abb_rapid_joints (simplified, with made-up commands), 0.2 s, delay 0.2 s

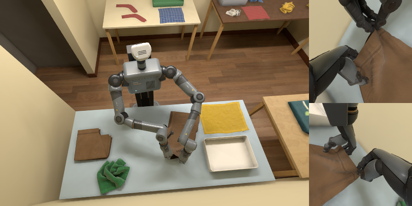R joints 55 13 -56 80 23 -75 55, 639 92 111, 0 0 -100, 98 22 0, 0, tips 18 44 121, 24 55 124, 6 54 123, -13 50 121. L joints 62 50 -69 77 79 -59 3, 661 209 54, -25 17 -95, -78 55 30, 57, tips 17 -9 124, 27 -82 125, 6 -82 125, -16 -81 121. Torso joints 658. Base. Camera 811 -45 1329, -46 8 -88, 19 98 0
T_ROB_R: MoveAbsJ [54.8,13.2,-56.2,80.1,22.9,-74.6,55.3], v10, fine, tool0;
T_ROB_R: g_MoveTo 0.0;
T_ROB_R: Set_thumb [17.7,43.9,121.1];
T_ROB_R: Set_index [24.2,55.1,124.3];
T_ROB_R: Set_middle [5.6,53.9,123.4];
T_ROB_R: Set_ring [-12.8,50.0,120.9];
T_ROB_L: MoveAbsJ [61.7,50.3,-68.8,77.0,78.7,-59.1,3.3], v10, fine, tool0;
T_ROB_L: g_MoveTo 56.6;
T_ROB_L: Set_thumb [16.9,-9.0,123.8];
T_ROB_L: Set_index [26.8,-82.1,124.7];
T_ROB_L: Set_middle [5.6,-82.1,124.7];
T_ROB_L: Set_ring [-15.7,-81.3,120.8];
Set_torso [658.1];
Set_base [0.0,0.0,0.0];

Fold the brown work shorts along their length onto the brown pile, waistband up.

T_ROB_R: MoveAbsJ [54.7,13.0,-56.4,79.4,22.5,-74.1,55.6], v20, fine, tool0;
T_ROB_R: Set_thumb [21.3,67.5,108.9];
T_ROB_R: Set_index [22.3,36.8,116.0];
T_ROB_R: Set_middle [5.6,47.2,120.1];
T_ROB_R: Set_ring [-13.1,50.6,120.9];
T_ROB_L: MoveAbsJ [62.0,50.6,-68.5,77.4,78.9,-59.6,3.3], v10, fine, tool0;
T_ROB_L: g_MoveTo 46.6;
T_ROB_L: Set_thumb [17.0,-15.3,123.8];
T_ROB_L: Set_index [26.6,-77.4,124.7];
T_ROB_L: Set_middle [5.6,-77.8,124.7];
T_ROB_L: Set_ring [-15.6,-76.5,120.8];
